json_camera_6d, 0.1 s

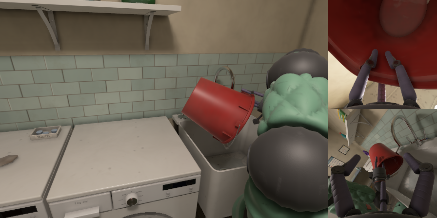R 637 -141 815, -89 -12 44, 45 -11 88, 102. L 374 -71 855, -77 -46 45, -64 61 -47, 26. Camera 1393, 2 -92 -39
{"right": {"position": [0.637, -0.141, 0.815], "rotation": [0.059, -0.986, -0.158, 0.454, -0.115, 0.884], "gripper": 0.102}, "left": {"position": [0.374, -0.071, 0.855], "rotation": [0.061, 0.644, 0.763, -0.636, 0.614, -0.467], "gripper": 0.026}}

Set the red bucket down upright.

{"right": {"position": [0.637, -0.141, 0.814], "rotation": [0.058, -0.986, -0.158, 0.454, -0.115, 0.884], "gripper": 0.102}, "left": {"position": [0.374, -0.072, 0.855], "rotation": [0.048, 0.641, 0.766, -0.641, 0.608, -0.468], "gripper": 0.000}}
